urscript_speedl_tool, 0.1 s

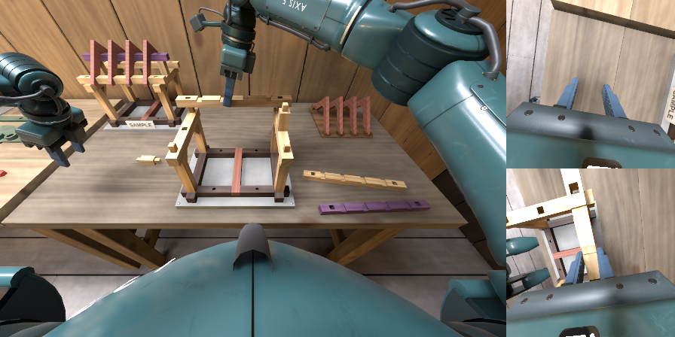R -66 205 430, -26 97 0, 0 0 100, 23. L -479 306 323, -40 92 2, 4 0 100, 44. Base. Head 0 48. Camera 429, 0 74 67, 100 0 0

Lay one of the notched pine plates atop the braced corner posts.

speedl(in_tool([-0.013, -0.001, 0.056, 0.00, 0.00, 0.00]), a=5) # right
rq_move(254) # right
speedl(in_tool([0.000, 0.000, 0.000, 0.00, 0.00, 0.00]), a=5) # left
rq_move(153) # left
set_base([0.000, 0.000, 0.00])
set_head([0.00, 0.00])
